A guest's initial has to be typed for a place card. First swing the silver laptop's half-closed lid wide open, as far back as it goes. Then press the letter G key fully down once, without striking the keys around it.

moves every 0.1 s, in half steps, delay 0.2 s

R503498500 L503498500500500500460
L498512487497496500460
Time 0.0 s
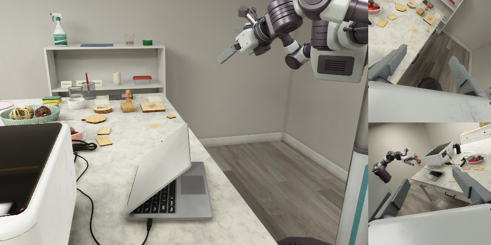C519 R571505611446507416418516554104e653544670 L539524494464550579584482550104e625499414

L489534466492488496460
L478558445489480491460
L471574428485474489460
L467586418482470488460
L465588417481468487460
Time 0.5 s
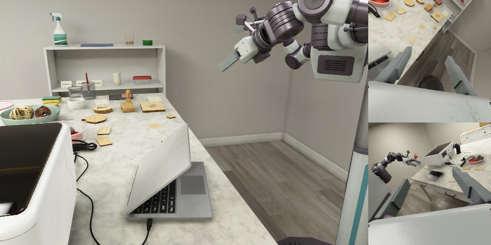C519 R571505611446507416418517554104e653544670 L535532486459556572579481559076e626498414

L466586421480468485460
L465582427478468486460
L468580430478466486460e462500498
L468576434478466486464
L469572439478466486500
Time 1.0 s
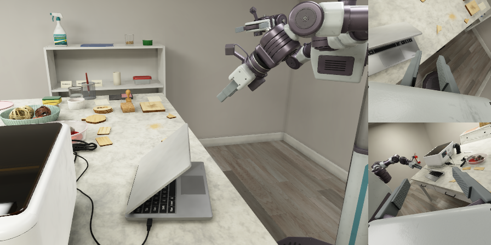C519 R571505611446507416418517554104e653544670 L526554466450571549558485580031e623495414

L471568445478466486500
L473562451478466486500
L472558454478466486500
L474554460479466488500
L476550466479466488500
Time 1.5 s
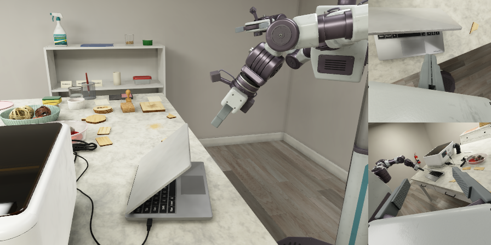C519 R571505611446507416418517554104e653544670 L518572452450584520531496595000e610495413

L478544472478466486500
L477540477478466486500
L480534485482470488500
L486524490486476490500
L494512495491486494500
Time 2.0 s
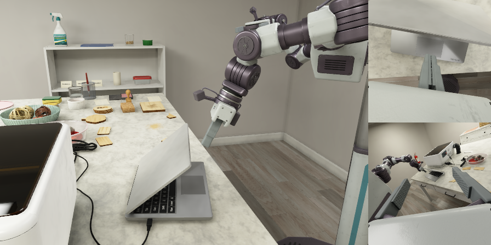C519 R571505611446507416418517554104e653544670 L512585444459591491503511599000e589496417

hold
R507498500
L503498500
hold
L497498502
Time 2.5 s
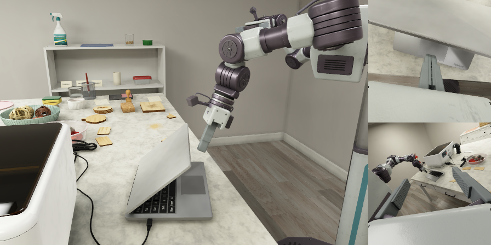C519 R571505611446507416418517554104e654544670 L510587443463591483495516599000e580498420

L480496499498500501500
L463492497
L456480497500500503500
L450464499498500504500
L447450498498500504500
